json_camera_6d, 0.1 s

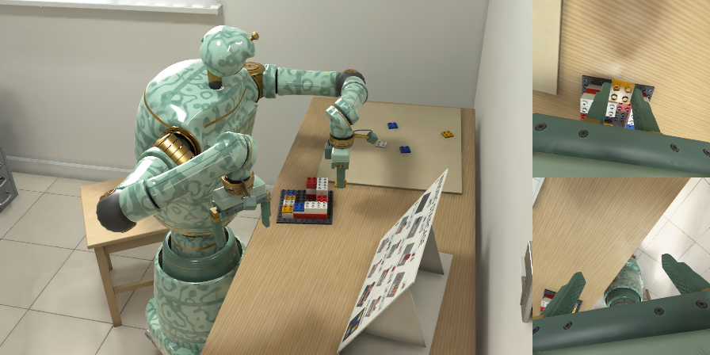R -52 120 1465, 5 83 56, -85 33 -41, 110. L 212 7 1850, 5 83 56, -16 56 -81, 31. Base. Camera 1144, -5 -83 -56
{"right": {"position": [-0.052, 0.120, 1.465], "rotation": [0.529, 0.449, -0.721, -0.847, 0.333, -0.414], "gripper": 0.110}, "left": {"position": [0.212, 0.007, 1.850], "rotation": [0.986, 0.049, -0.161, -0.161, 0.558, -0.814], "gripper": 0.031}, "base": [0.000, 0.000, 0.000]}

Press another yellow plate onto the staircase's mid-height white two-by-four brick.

{"right": {"position": [-0.053, 0.120, 1.465], "rotation": [0.529, 0.449, -0.721, -0.847, 0.334, -0.413], "gripper": 0.110}, "left": {"position": [0.174, 0.032, 1.832], "rotation": [0.992, 0.024, -0.126, -0.118, 0.553, -0.825], "gripper": 0.020}, "base": [0.000, 0.000, 0.000]}
